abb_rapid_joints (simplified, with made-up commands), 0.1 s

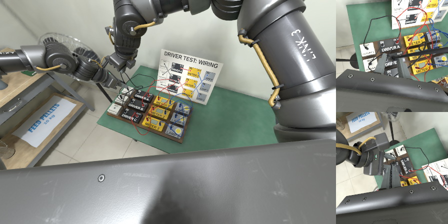R joints 114 -11 -113 81 -43 7 -43, 567 169 363, 30 40 -87, 80 -60 0, 3. L joints 97 44 -114 105 -38 -4 97, 590 206 241, 34 -43 -84, -79 -62 0, 30. Torso joints 869. Base. Camera 117 -5 727, 48 -5 -87, -9 -100 0
T_ROB_R: MoveAbsJ [114.4,-10.7,-113.0,80.9,-43.4,6.9,-43.5], v10, fine, tool0;
T_ROB_R: g_MoveTo 2.8;
T_ROB_L: MoveAbsJ [97.4,44.3,-114.0,105.0,-37.6,-4.0,96.8], v10, fine, tool0;
T_ROB_L: g_MoveTo 29.8;
Set_torso [868.9];
Set_base [0.0,0.0,0.0];

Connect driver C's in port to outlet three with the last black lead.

T_ROB_R: g_MoveTo 0.0;
T_ROB_L: MoveAbsJ [97.2,43.9,-113.8,104.7,-37.6,-4.1,96.9], v30, fine, tool0;
